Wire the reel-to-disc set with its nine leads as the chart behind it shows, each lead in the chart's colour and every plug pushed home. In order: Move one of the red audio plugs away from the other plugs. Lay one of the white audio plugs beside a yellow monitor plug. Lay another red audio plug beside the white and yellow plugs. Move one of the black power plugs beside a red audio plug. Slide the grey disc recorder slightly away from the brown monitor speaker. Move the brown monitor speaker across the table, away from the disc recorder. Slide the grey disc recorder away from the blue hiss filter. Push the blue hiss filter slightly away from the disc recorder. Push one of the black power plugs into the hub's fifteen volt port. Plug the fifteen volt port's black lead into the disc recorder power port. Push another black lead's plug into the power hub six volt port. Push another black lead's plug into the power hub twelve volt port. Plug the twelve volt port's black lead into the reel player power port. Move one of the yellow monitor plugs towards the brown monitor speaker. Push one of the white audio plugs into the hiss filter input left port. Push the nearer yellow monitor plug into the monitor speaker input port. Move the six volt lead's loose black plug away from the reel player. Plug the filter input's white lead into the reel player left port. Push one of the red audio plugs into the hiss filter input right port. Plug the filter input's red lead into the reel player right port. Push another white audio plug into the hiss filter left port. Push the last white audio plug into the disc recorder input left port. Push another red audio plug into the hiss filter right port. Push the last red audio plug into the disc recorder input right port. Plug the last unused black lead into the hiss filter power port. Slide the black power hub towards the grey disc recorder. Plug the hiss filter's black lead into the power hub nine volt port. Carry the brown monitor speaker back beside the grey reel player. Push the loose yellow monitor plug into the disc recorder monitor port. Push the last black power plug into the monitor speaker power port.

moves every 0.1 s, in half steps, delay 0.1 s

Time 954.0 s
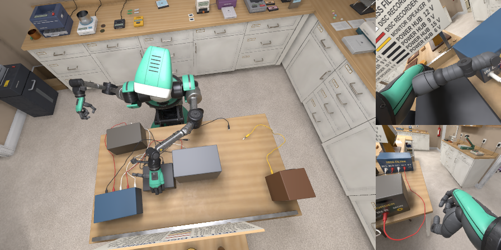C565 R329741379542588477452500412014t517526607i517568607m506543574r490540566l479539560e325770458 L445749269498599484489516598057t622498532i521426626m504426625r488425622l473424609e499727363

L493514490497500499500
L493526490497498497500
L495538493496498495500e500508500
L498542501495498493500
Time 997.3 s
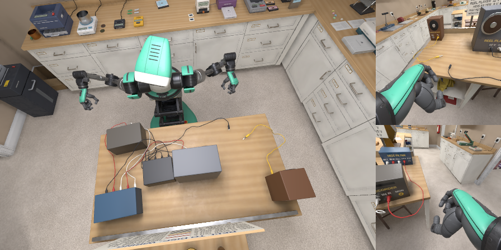C565 R331744399544587478452503413014t517526607i517568607m506543574r490540566l479539560e330770480 L558741422463588468435500576014t517474607i518432608m507456574r490460566l479461559e547770500

B507571500
R500500500 B507572500
B507572500
B507572500
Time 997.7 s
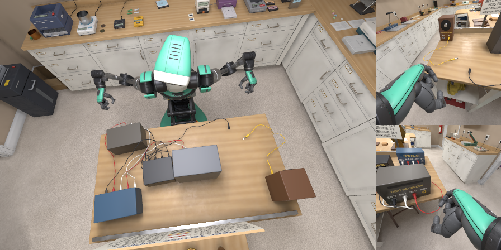C565 R364744399544587478452503413014t517526607i517568607m506543574r490540566l479539560e367770480 L592741422463587468435500576014t517474607i518432608m507456574r490460566l479461559e584770500

B507571501
B507570501
B507569500
B507567500
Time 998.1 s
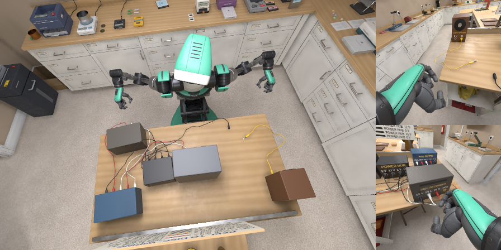C565 R391744399543587479452502412014t517526607i517568607m506543574r490540566l479539560e390770480 L618741423463587468435500576014t517474607i518432608m507456574r490460566l479461559e606770500

B507565500
B507563500
B506561500
B506557500
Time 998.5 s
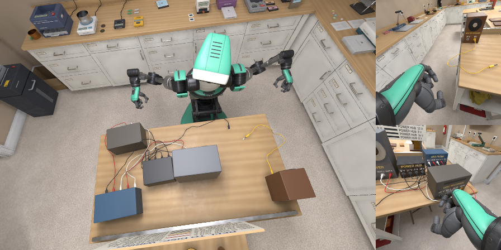C565 R418744400543587479452503412014t517526607i517568607m506543574r490540566l479539560e417770480 L646741423463587468435500576014t517474607i518432608m507456574r490460566l479461559e634770500

B505554500
B505550500
B505547500
B505542500
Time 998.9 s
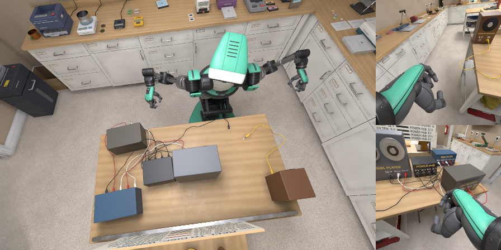C565 R442744400543587479452503412014t517526607i517568607m506543574r490540566l479539560e440770481 L669741423463587468435500576014t517474607i518432608m507456574r490460566l479461559e657770501

B504538500
B503534501
B503529500
B502524500
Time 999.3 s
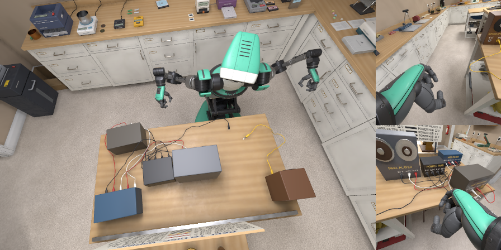C565 R460744400543587479452503412014t517526607i517568607m506543574r490540566l479539560e460770481 L687741423463587468435500576014t517474607i518432608m507456574r490460566l479461559e676770501

B502519500
B501515500
B501509500
hold
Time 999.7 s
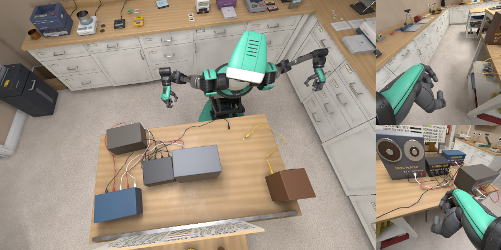C565 R467744400543588479452502412014t517526607i517568607m506543574r490540566l479539560e465770481 L694741423463587468435500576014t517474607i518432608m507456574r490460566l479461559e682770501

hold
hold
hold
hold
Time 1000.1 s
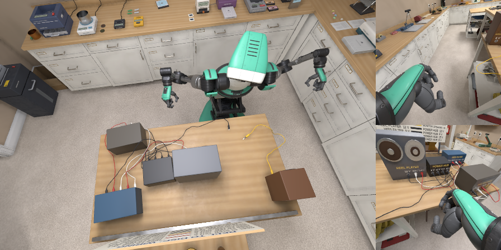C565 R467744400544587479452503412014t517526607i517568607m506543574r490540566l479539560e466770481 L694741423463588468435500576014t517474607i518432608m507456574r490460566l479461559e683770501

hold
hold
hold
Lt510495502i499493503m499500505r500500501
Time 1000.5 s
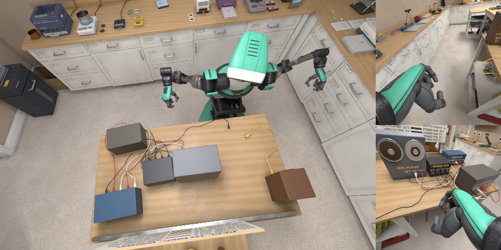C565 R467744400544587479452503412014t517526607i517568607m506543574r490540566l479539560e466770481 L695741423463587468435500576014t517474607i518432608m507456574r490460566l479461559e683770501

Lt534479501i499474510m498492528r500501513l499499503
Lt546460491i502441501m497452550r496477546l497495526
Lt538446476i505440490m498407533r493426548l489463544
Lt511444466i508459483m500406501r492397514l485426528
